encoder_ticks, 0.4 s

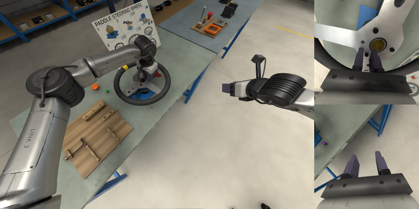R joints 98 74 -96 126 -115 61 47, 507 -330 183, 63 13 -76, 20 -98 0, 44. L joints 92 14 -95 68 -87 87 -161, 626 49 114, 0 0 -100, 58 81 0, 19. Torso joints 294. Base. Head 0 63. Camera 223 0 565, 45 0 -89, 0 -100 0
3169,2896,957,3481,738,2737,2582,44,3095,2207,969,2827,1062,3036,212,19,294,0,0,2048,2047,2765

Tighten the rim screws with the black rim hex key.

3169,2896,957,3481,739,2737,2582,44,3120,2225,972,2841,1093,3073,319,19,294,0,0,2048,2047,2765
